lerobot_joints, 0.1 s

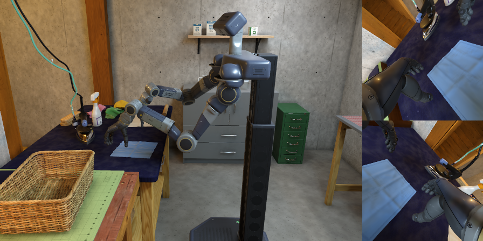R joints 36 57 -71 90 37 -74 32, 579 -130 955, 0 0 -100, 98 19 0, 75, tips 15 2 125, 21 92 125, 4 91 125, -12 91 122, -27 94 107. L joints -6 40 -4 76 9 -79 -9, 619 92 937, 0 0 -100, -94 35 0, 76, tips 15 -1 125, 21 -93 126, 4 -91 126, -12 -91 121, -28 -94 107. Torso joints 619. Base. Camera 241 1424 1511, 4 -95 -32, -100 -4 0
{"right_j1.pos": 36.2, "right_j2.pos": 57.3, "right_j3.pos": -70.9, "right_j4.pos": 89.7, "right_j5.pos": 36.5, "right_j6.pos": -74.1, "right_j7.pos": 31.7, "right_grip.pos": 78, "right_thumb_x.pos": 14.9, "right_thumb_y.pos": 2.1, "right_thumb_z.pos": 124.7, "right_index_x.pos": 20.8, "right_index_y.pos": 92.2, "right_index_z.pos": 125.5, "right_middle_x.pos": 4.1, "right_middle_y.pos": 91.4, "right_middle_z.pos": 125.3, "right_ring_x.pos": -12.3, "right_ring_y.pos": 91.2, "right_ring_z.pos": 121.6, "right_little_x.pos": -27.5, "right_little_y.pos": 94.1, "right_little_z.pos": 107.4, "left_j1.pos": -6.0, "left_j2.pos": 40.2, "left_j3.pos": -4.0, "left_j4.pos": 75.9, "left_j5.pos": 8.9, "left_j6.pos": -79.4, "left_j7.pos": -9.3, "left_grip.pos": 79, "left_thumb_x.pos": 14.9, "left_thumb_y.pos": -1.4, "left_thumb_z.pos": 124.7, "left_index_x.pos": 21.1, "left_index_y.pos": -93.0, "left_index_z.pos": 125.6, "left_middle_x.pos": 4.2, "left_middle_y.pos": -90.9, "left_middle_z.pos": 125.6, "left_ring_x.pos": -12.4, "left_ring_y.pos": -91.4, "left_ring_z.pos": 121.5, "left_little_x.pos": -27.5, "left_little_y.pos": -94.1, "left_little_z.pos": 107.4, "t1.pos": 618.6, "forward.pos": 0.0, "left.pos": 0.0, "turn_left.pos": 0.0}

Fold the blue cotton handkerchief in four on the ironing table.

{"right_j1.pos": 34.1, "right_j2.pos": 57.1, "right_j3.pos": -70.9, "right_j4.pos": 85.8, "right_j5.pos": 36.8, "right_j6.pos": -71.2, "right_j7.pos": 29.9, "right_grip.pos": 71, "right_thumb_x.pos": 14.9, "right_thumb_y.pos": 4.4, "right_thumb_z.pos": 123.9, "right_index_x.pos": 20.9, "right_index_y.pos": 87.7, "right_index_z.pos": 125.2, "right_middle_x.pos": 4.1, "right_middle_y.pos": 86.4, "right_middle_z.pos": 125.3, "right_ring_x.pos": -12.4, "right_ring_y.pos": 87.8, "right_ring_z.pos": 121.6, "right_little_x.pos": -28.0, "right_little_y.pos": 92.3, "right_little_z.pos": 107.5, "left_j1.pos": -5.9, "left_j2.pos": 40.5, "left_j3.pos": -4.1, "left_j4.pos": 73.4, "left_j5.pos": 10.7, "left_j6.pos": -77.1, "left_j7.pos": -11.9, "left_grip.pos": 72, "left_thumb_x.pos": 14.9, "left_thumb_y.pos": -4.4, "left_thumb_z.pos": 124.7, "left_index_x.pos": 21.2, "left_index_y.pos": -89.1, "left_index_z.pos": 125.6, "left_middle_x.pos": 4.2, "left_middle_y.pos": -86.9, "left_middle_z.pos": 125.6, "left_ring_x.pos": -12.4, "left_ring_y.pos": -87.6, "left_ring_z.pos": 121.5, "left_little_x.pos": -27.5, "left_little_y.pos": -91.1, "left_little_z.pos": 108.4, "t1.pos": 618.7, "forward.pos": 0.0, "left.pos": -0.1, "turn_left.pos": 0.0}
